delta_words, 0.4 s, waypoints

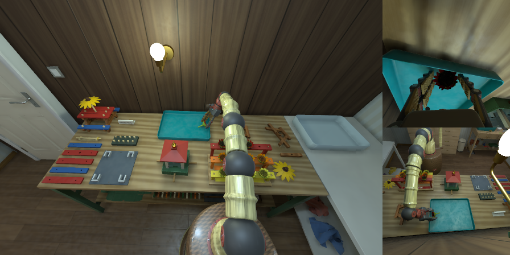R 122 887 839, -45 89 -12, 27 0 -96, 67. Base. Camera 927, 0 75 67, 100 0 0

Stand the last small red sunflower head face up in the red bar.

R right 0 close 15 B500500500
